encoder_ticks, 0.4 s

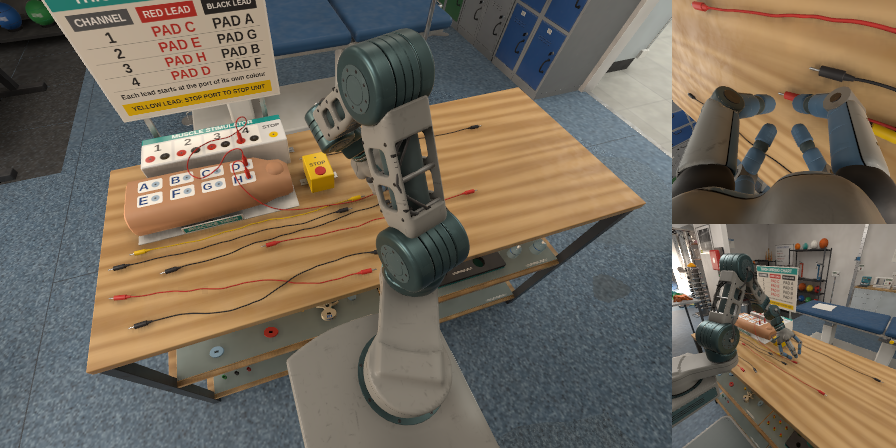R joints 26 -41 25 125 40 27 -59, 543 -187 869, 9 -57 -82, 60 69 -41, 35, tips 0 -27 157, 27 0 158, 0 27 157, -27 0 157. Torso joints 566. Base. Head -18 56. Camera 8 141 1526, 53 -17 -83, -31 -95 0
2342,1585,2334,3473,2500,2356,1378,35,0,-27,157,27,0,158,0,27,157,-27,0,157,566,0,0,2048,1842,2683

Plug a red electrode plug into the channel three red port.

2366,1587,2358,3500,2481,2301,1393,36,0,-27,157,28,0,158,0,27,157,-27,0,157,566,0,0,2048,1843,2683
